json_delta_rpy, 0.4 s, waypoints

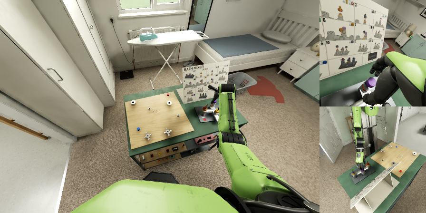R 673 -350 139, 5 7 -100, 81 -59 0, 54, tips 15 12 124, 24 81 126, 6 82 125, -10 41 66. Base. Camera 124 6 734, 60 5 -80, 9 -100 0

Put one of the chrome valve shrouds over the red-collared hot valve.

{"arm": {"position": {"x": 12.0, "y": 152.8, "z": -28.6}, "rotation": {"roll": -1.6, "pitch": 1.1, "yaw": 25.5}, "thumb": {"thumb_x": 0.1, "thumb_y": -0.2, "thumb_z": 0.0}, "index": {"index_x": 0.0, "index_y": -0.1, "index_z": 0.0}, "middle": {"middle_x": 0.0, "middle_y": -0.7, "middle_z": -0.4}, "ring": {"ring_x": 0.0, "ring_y": 0.2, "ring_z": 0.1}}}
